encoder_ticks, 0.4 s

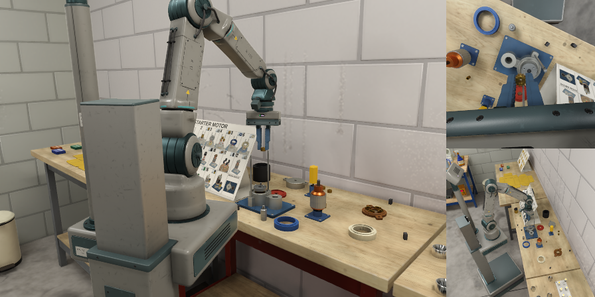R joints -4 11 -26 120 3 55 -27, 413 -132 230, -9 -1 -100, -8 100 -1, 15. Torso joints 579. Base. Camera -725 -473 500, 89 39 -22, 39 -92 -3
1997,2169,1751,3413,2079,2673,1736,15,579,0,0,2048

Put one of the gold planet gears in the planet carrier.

1937,2227,1750,3402,2119,2635,1770,0,579,0,0,2048
